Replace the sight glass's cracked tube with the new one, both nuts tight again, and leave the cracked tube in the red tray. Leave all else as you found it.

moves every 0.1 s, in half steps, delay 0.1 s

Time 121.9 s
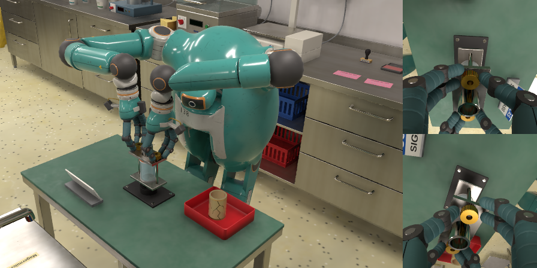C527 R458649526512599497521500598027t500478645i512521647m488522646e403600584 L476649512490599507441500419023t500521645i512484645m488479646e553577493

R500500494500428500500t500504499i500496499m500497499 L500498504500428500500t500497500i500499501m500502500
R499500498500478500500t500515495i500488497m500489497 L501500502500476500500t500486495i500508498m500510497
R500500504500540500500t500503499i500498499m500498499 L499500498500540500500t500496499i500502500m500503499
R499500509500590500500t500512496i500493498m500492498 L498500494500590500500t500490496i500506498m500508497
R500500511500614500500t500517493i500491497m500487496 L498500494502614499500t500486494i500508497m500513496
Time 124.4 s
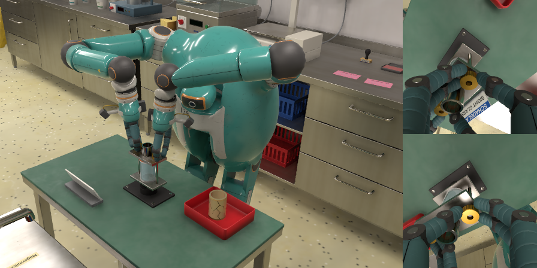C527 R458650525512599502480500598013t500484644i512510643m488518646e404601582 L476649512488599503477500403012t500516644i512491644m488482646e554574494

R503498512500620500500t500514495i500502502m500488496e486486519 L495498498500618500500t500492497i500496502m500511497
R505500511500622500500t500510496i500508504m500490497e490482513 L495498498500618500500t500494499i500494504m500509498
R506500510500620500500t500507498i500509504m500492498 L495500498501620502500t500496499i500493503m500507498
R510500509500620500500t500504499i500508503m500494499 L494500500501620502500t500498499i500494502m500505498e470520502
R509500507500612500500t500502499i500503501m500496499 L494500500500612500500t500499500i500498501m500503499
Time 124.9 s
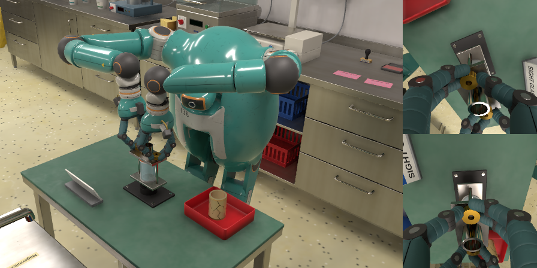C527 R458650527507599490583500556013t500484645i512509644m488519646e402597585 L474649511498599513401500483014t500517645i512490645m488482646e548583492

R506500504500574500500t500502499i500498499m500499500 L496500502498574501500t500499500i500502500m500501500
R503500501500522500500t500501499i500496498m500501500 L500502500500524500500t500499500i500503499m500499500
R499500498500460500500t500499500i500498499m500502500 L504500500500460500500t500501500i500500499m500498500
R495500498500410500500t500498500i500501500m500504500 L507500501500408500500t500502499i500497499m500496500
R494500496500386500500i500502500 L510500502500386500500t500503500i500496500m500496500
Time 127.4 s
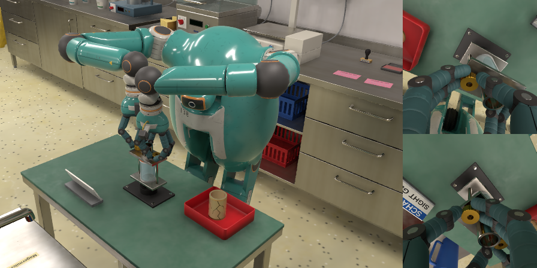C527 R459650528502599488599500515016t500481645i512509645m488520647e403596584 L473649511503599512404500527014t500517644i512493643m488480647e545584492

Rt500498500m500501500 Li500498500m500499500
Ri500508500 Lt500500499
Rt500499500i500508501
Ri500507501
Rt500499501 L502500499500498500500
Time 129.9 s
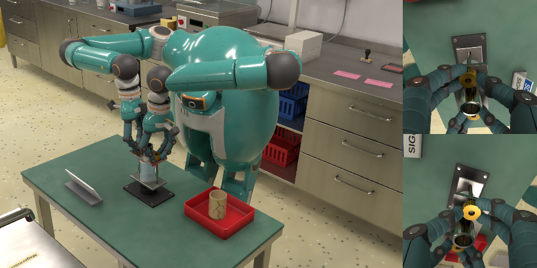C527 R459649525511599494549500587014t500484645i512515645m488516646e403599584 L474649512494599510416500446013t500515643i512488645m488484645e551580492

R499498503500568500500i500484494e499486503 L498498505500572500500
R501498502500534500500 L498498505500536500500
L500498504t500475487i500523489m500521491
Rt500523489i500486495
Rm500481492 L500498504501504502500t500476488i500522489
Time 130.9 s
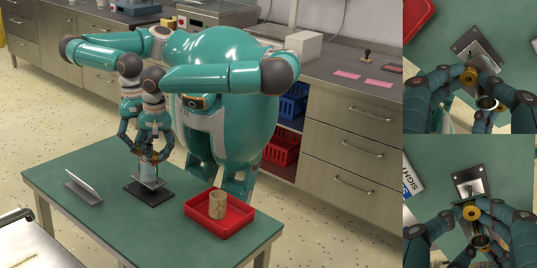C527 R459649526507599490585499553018t500482645i512515645m488518646e403597584 L474649512499599512400500494017t500518644i512485646m488483646e548583492

R500500500500446500500m500502500 L501500502502448499500
R499500498500420500500i500502500m500501500 L503500501502418499500t500501499e516480502
R501500497500410500500i500501500 L503500501500410500500
R500500500500408500500t500499500i500501500 L502498499498408501500
R502502499500408500500t500498501i500501501 L502500499500408500500
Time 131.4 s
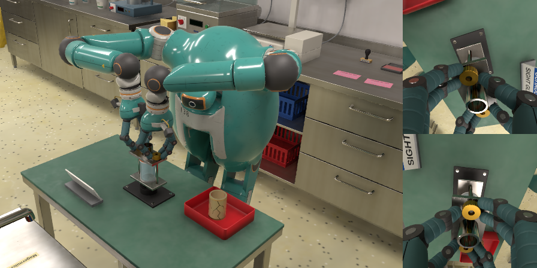C527 R459649525511599495541500591022t500480644i512518645m488521646e403599583 L474649512493599510419500441021t500520643i512484646m488481646e551578493

R501500497500428500500t500503501i500498501m500496500 L500500500500428500500t500500502i500498501m500504500
R499500498500462500500t500503501 L500500500500464500500
R500500500500488500500t500504500i500496500m500496500 L500500500500488500500t500499502
R500500500500496500500t500505498i500497499m500497499 L499500498500496500500t500497501m500499500
R500500500500516500500t500518492i500488495m500488495e495492504 L499500498500516500500t500497499i500503499m500503499
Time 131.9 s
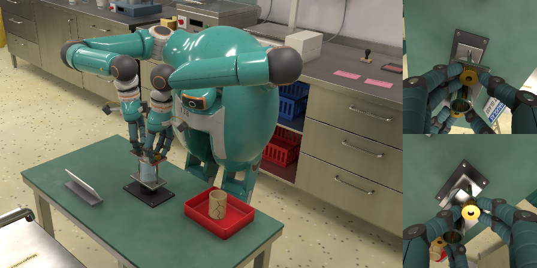C527 R459649525512599500500500600019t500481646i512517646m488518646e404600582 L474649512489599506451500413021t500520645i512482646m488483647e552576493

R499500503500550500500t500528485i500480491m500480491 L499500498500548500500t500489495i500510496m500510496
R499500503500580500500m500480491 L498500501500580500500t500487494i500512496m500513496
R502498504500600500500t500525488i500484494m500481493 L498498501500600500500t500486494i500513496m500514495e484518498
R502498504500604500500t500527486i500483493m500478491 L498498501500602500500t500483492i500516494m500515494
R504498500498594501500t500526486i500486494m500476490 L500498500500594500500t500480490i500519492m500515493
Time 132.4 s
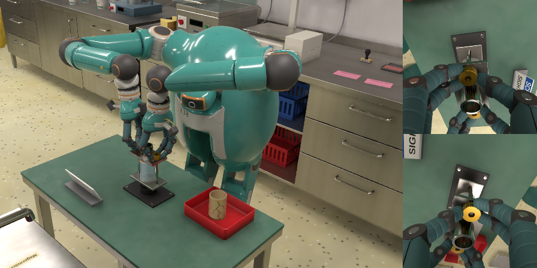C527 R459650526511599494549500587013t500484644i512511644m488517646e403599584 L474649513493599511415500448015t500516644i512483646m488486646e550580492

R506498498500568500500t500524487i500489495 L500498496500568500500t500479490i500522491m500514494
R507498495499534498500t500521489i500493497m500477490 L501498493500532500500t500477488i500526489m500513494
Rt500519491i500497498m500481492 L502498490i500527488m500511495
Rt500517492i500499499 Lt500479490i500526489m500509496
Rt500516493m500479492 L502498490499500503500t500481491i500525490m500507497
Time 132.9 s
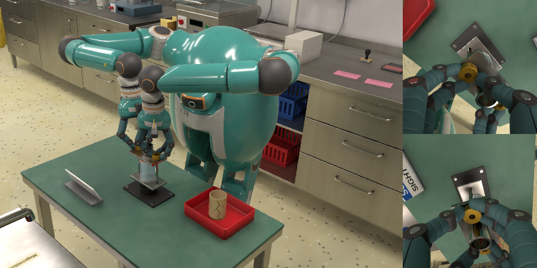C527 R458650527507599490584499554010t500486644i512507644m488519646e402598585 L474649514500599513400501494011t500515643i512481647m488492644e547583492

Rt500515494i500499500 Lt500482492i500524490
Ri500499500 Lt500483492m500506497
R507498495t500508497i500500499m500489497 L501498493t500491497i500512496m500503499
R504498498t500500499i500500499m500500501 L501498497t500499500i500501500m500501500
R503498501t500499500i500502500m500502500 L502498499t500501500i500499500m500499500
R503500501500502500500t500498499i500503500m500503499 Lt500502500i500498500m500497500
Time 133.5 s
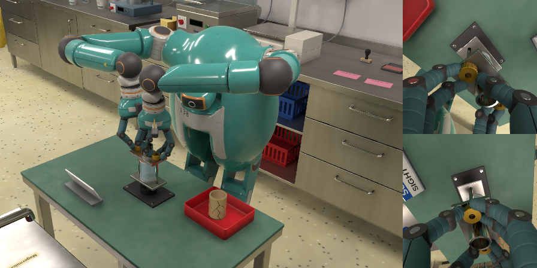C527 R458649527507599490584500554013t500484644i512508643m488520647e402598585 L474649514499599513400500495014t500516644i512480647m488491645e547583492

R502500499t500497499i500504500m500504499 Lt500503499i500497499m500496499
R502500499500498500500t500493500i500512502m500506500 Lt500507500i500494500m500487500
Rt500492501i500516502m500503500 Lt500510501i500495500m500484501
Ri500515502 Lt500511501i500497500
R498492501t500497501i500507502e501488502 L498492501t500506501m500494501
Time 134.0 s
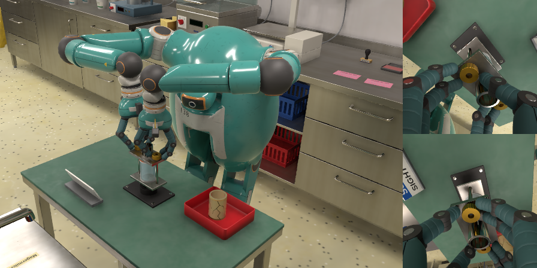C527 R459649527507599490584500554030t500476644i512521645m488525646e402598585 L474649514499599513400500494032t500525644i512475647m488478646e547583492

R498474501 L498482501t500501501m500499501
R494452507 L502464499
R486438519500502500500 L508448494
R471434538 L522440484
R453446563 L542446471t500498500
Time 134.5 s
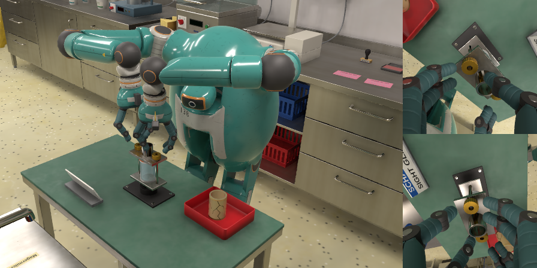C527 R457641528507599490584500554034t500474645i512525647m488525646e401592587 L474642513499599513400500495036t500528646i512474647m488475647e549579493

R448462572 L559458460t500499500
R455478562 L569470452t500499500e570484497
R469490541 L566482455
R486496519 L554490462
L534494477
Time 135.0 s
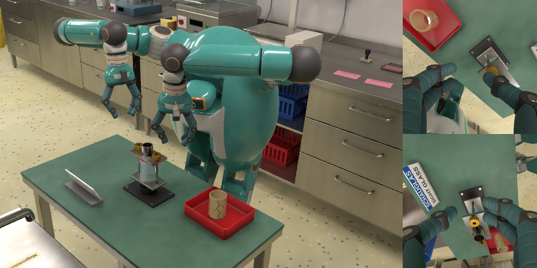C527 R446632544507599489584500554034t500474645i512525647m488525646e393588604 L489632503499599513400499494035t500526646i512474647m488475647e565575492

L513498490
L502500499499500498500
hold
L500500500
hold
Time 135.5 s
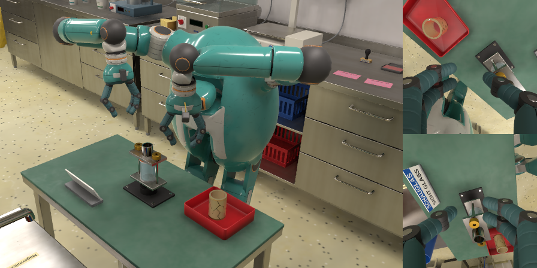C527 R446631544507599490584499554034t500474645i512525647m488525646e393588605 L493631500499599512400500495035t500526646i512474647m488475647e569575492

hold
hold
hold
hold
hold
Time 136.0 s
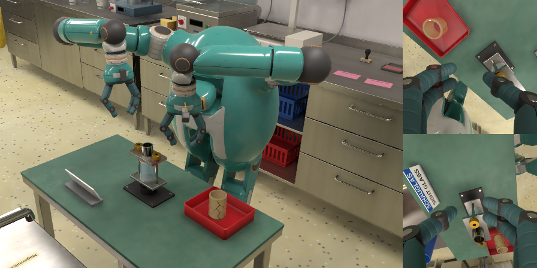C527 R446631544507599490584499554034t500474645i512525647m488525646e393588605 L494631500499599512400500495035t500526646i512474647m488475647e569575492

hold
hold
hold
hold
hold
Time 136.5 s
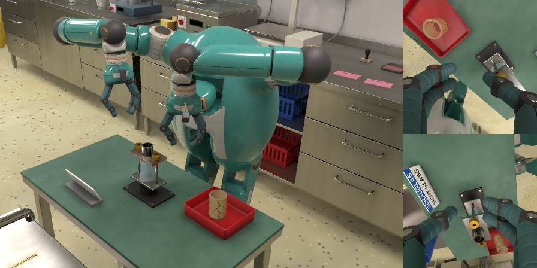C527 R446631544507599490584499554034t500474645i512525647m488525646e393588605 L494631500499599512400500494035t500526646i512474647m488475647e569575492

done
